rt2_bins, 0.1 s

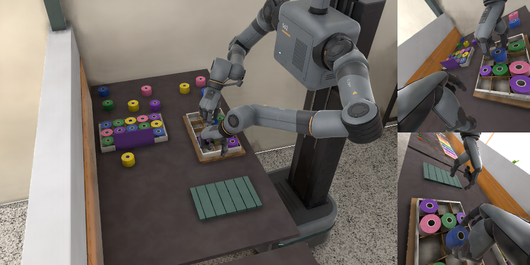R 432 -48 77, 0 -1 -100, 77 64 -1, 28, tips 17 14 123, 26 72 125, 6 45 64, -14 43 57. L 498 139 104, 0 1 -100, -64 77 1, 41, tips 17 -7 123, 27 -85 125, 6 -44 75, -13 -40 67. Base. Camera 864 1023 997, -25 -72 -65, -94 34 -1

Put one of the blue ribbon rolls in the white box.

0 128 128 123 128 128 128 222 128 128 128 128 128 128 128 128 128 128 128 128 128 128 128 128 128 128 147 128 128 128 128 128 128 128 128 128 128 128 128 128 128 128
